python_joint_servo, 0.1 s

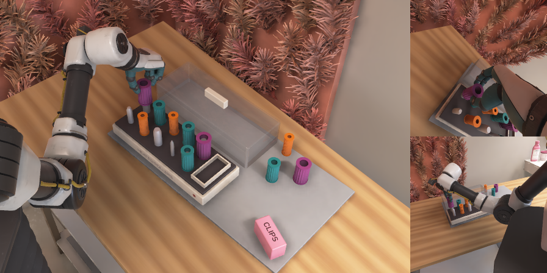R joints 26 1 85 -20 -80 33, 563 -294 964, 0 0 -100, 81 -58 -1, 29, tips 16 24 124, 24 67 125, 6 68 125, -10 43 56, -22 42 51. Torso joints 453. Base. Camera -393 -491 1875, 66 3 -75, 5 -100 1
arm.servo_j([0.455, 0.012, 1.479, -0.348, -1.397, 0.583])
arm.gripper.move(0.029)
arm.move_thumb(0.016, 0.024, 0.124)
arm.move_index(0.024, 0.067, 0.125)
arm.move_middle(0.006, 0.068, 0.125)
arm.move_ring(-0.010, 0.043, 0.056)
arm.move_little(-0.022, 0.042, 0.051)
torso.move(0.453)
base.move(0.000, 0.000, 0.000)

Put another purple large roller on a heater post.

arm.servo_j([0.434, 0.012, 1.433, -0.354, -1.334, 0.608])
arm.gripper.move(0.014)
arm.move_thumb(0.018, 0.044, 0.119)
arm.move_index(0.023, 0.057, 0.122)
arm.move_middle(0.006, 0.059, 0.122)
arm.move_ring(-0.011, 0.043, 0.055)
arm.move_little(-0.021, 0.042, 0.051)
base.move(0.000, 0.000, 0.001)
